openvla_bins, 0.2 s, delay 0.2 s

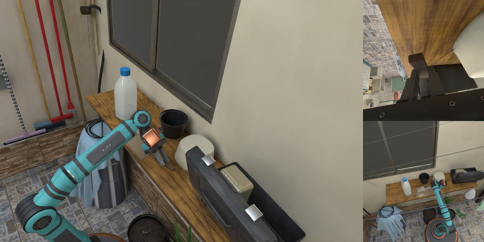R -80 189 1153, 48 87 11, 60 -42 68, 19. Camera 2133, 11 -79 -60

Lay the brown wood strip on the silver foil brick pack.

149 116 114 126 131 129 0
